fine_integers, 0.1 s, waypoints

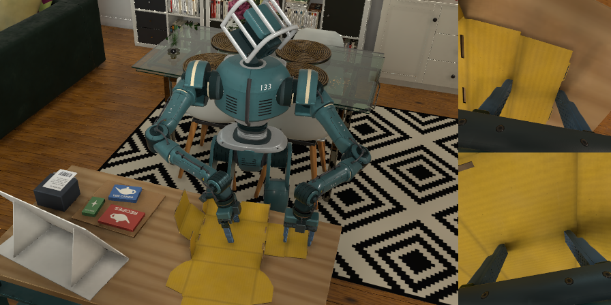R 503 8 17, 1 24 -97, -100 3 0, 94. L 514 233 14, 1 -4 -100, 1 100 -4, 72. Base. Camera 1765 191 1252, -81 -13 -58, -17 99 1
50272,791,1670,-20532,21251,2499,9444,51427,23262,1399,138,31339,-655,7161,0,0,0

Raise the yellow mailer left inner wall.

50263,807,577,-20472,21293,2433,9452,51479,22637,3236,572,31360,-999,7076,-11,-47,-2
